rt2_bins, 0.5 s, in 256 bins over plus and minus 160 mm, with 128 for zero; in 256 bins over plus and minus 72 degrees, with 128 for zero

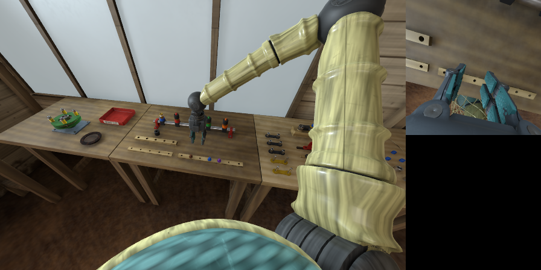R 649 -218 115, 1 1 -100, -55 -84 -1, 44. Head -22 43. Camera 127 -32 666, 67 -28 -69, -38 -93 0

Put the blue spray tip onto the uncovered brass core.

0 72 104 93 128 128 128 155 128 128
